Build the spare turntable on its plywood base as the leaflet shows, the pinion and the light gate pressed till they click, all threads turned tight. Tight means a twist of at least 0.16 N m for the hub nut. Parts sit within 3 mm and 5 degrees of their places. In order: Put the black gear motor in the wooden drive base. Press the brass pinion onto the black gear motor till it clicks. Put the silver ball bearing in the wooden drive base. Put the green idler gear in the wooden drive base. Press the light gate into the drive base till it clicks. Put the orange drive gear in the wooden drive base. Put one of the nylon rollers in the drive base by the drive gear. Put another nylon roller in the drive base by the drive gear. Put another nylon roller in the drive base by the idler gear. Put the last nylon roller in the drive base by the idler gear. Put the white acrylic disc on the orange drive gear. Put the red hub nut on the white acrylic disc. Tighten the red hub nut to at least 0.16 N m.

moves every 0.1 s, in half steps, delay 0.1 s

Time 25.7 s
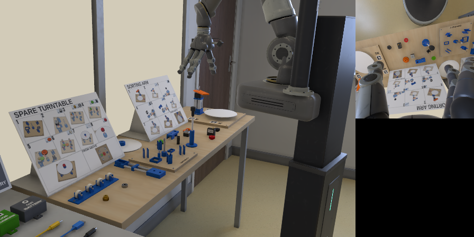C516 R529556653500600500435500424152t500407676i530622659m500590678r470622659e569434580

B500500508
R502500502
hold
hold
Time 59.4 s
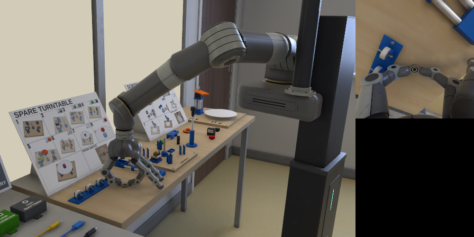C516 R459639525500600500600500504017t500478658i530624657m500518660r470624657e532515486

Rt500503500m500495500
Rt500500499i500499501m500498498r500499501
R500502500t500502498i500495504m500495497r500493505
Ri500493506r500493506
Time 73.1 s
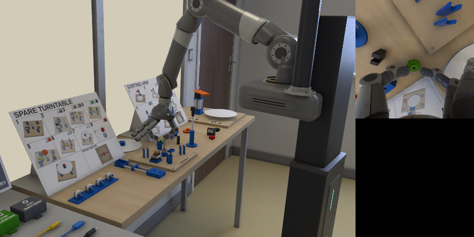C516 R485637641492600496408491462025t500475658i530624657m500523660r470625657e526482608

hold
hold
R500500500t500504500m500496500
hold
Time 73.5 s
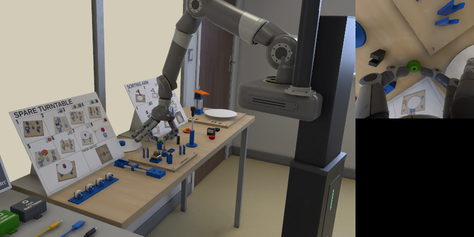C516 R485637641492600496408491462023t500476658i530624657m500522660r470625657e525483608

Rt500504500m500496500
Rt500503500m500495500
Rt500503500
Rt500503500m500495500
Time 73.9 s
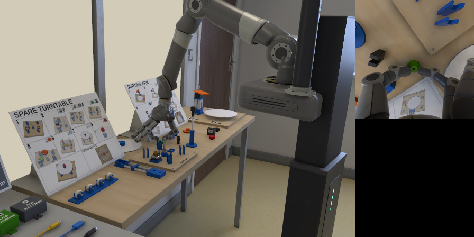C516 R484637641492600496408491462015t500480658i530624657m500517660r470625657e525483608

Rt500503500m500495500
Rt500504500m500495500
Rt500500499m500498499r500499501
Rt500502498i500497502m500496497r500497503
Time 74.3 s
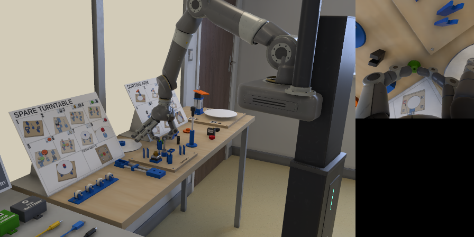C516 R484637641492600497408491462010t500482659i530624657m500515661r470625657e525483607

Ri500495504r500494505
Rt500504498i500493506m500494497r500493506
Ri500492506m500493497r500493505
Rt500505498i500492506r500492506
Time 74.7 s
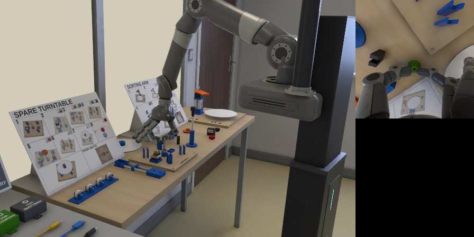C516 R485637641492600496408491462010t500481658i530619662m500515660r470619662e525483607

Ri500492506m500492496r500492506
Ri500492505m500491496r500492505
R500496500i500492505r500492505
R500490500i500492505r500493504
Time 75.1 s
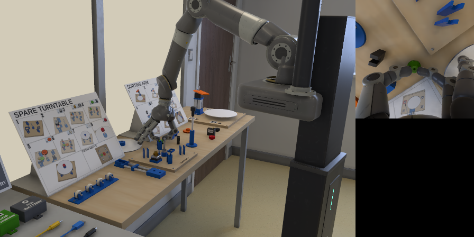C516 R485637640492600496408491462010t500481658i530607670m500514660r470607670e525483607

R500482500i500492504r500492504
R502474500
R502466498i500495502r500494503
R501458494i500495502r500494503
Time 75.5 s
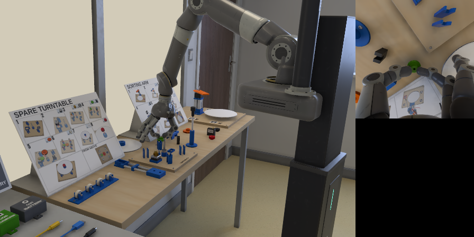C516 R485631640491600497408491462010t500481658i530599674m500514660r470599674e527478606

R502450480500502500500
R501444464500508500500
R500444438500524498500
R497450415500540498500
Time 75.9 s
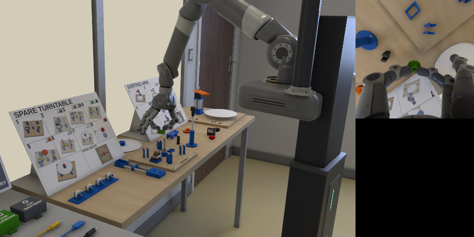C516 R485620632491600498405491471010t500481658i530595676m500514660r470595676e529467597

R493458403498552500500
R489464399498558500500
R487468400500558498500
R487474398500556498500e490480383
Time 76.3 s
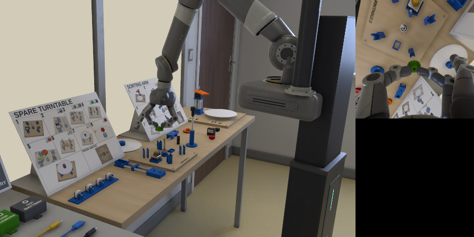C516 R483612613490600500401490507010t500481658i530595676m500514660r470595676e529460581

R493488397498552498500e494488391
R503502398498544500500e496496405
R512522415500528500500e494506435
R516538437500514498500
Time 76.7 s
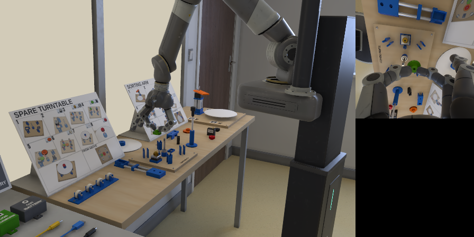C516 R483610591491600503410491543010t500481658i530595676m500514660r470595676e528457558

R512544461
R508542479
R505530488
R502518496
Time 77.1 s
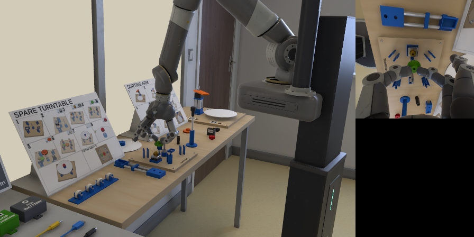C516 R486620583493600504412492546010t500481658i530595676m500514660r470595676e524461554

hold
R500502502500500502500
R500500500
hold
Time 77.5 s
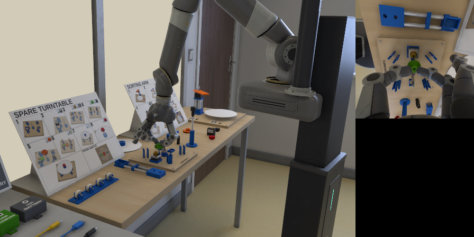C516 R486621583492600504412491546010t500481658i530595676m500514660r470595676e523462556

hold
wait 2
R500502500
R500506500498500498500
R500510500498500496500
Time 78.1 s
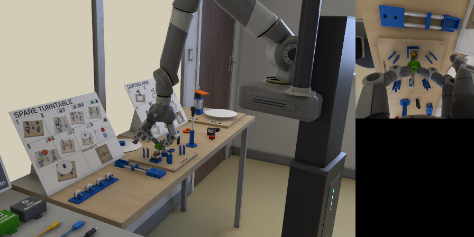C516 R486622583492600503412491546010t500481658i530595676m500514660r470595676e523462556

R502510500
R502512500
R500512502
R500510500
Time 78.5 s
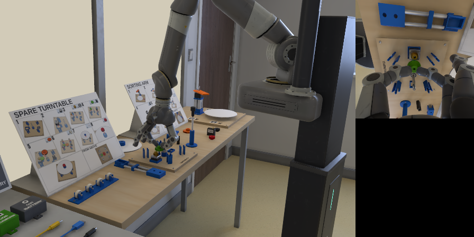C516 R486624583494600503411493546010t500481658i530595676m500514660r470595676e521465557

R500510500
R500510500
R500512500
R500512500
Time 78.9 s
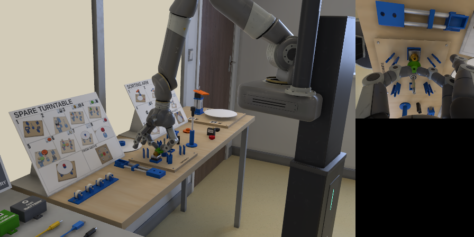C516 R486627583494600503411493546010t500481658i530595676m500514660r470595676e520466558

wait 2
Rt500504498m500493496
R500500500t500502500m500497499
Rt500499500m500501500
Rt500498500m500502500
Rt500496500m500504500
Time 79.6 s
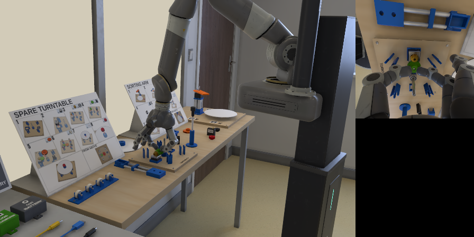C516 R486627583493600503411493546010t500481658i530595676m500514660r470595676e519467558

R502498500t500495500m500505500
R502494500t500497500i500514493m500505500r500514492
R500490500i500520489r500517491
R500482500i500520488r500520488
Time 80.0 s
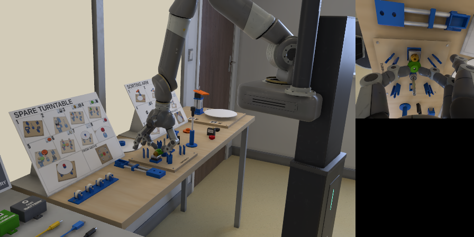C516 R486627583493600503411493546019t500477658i530598675m500519660r470597675e520466558

R500474500i500515489r500516489
R500462504498494500500i500511491r500512490
R499454512498488500500r500508493
R495448530496480500500
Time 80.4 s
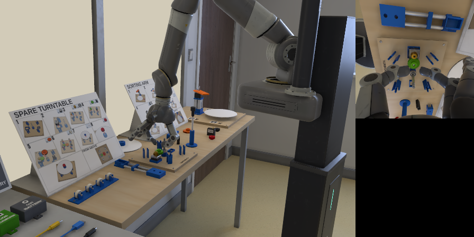C516 R485620584493600502410493543021t500477658i530621660m500521660r470621660e525460557

R494446550494474499500i500502498
R493454580494470497500
R493466604494466497500r500501499e508498567
R500480614492464497500e503510579
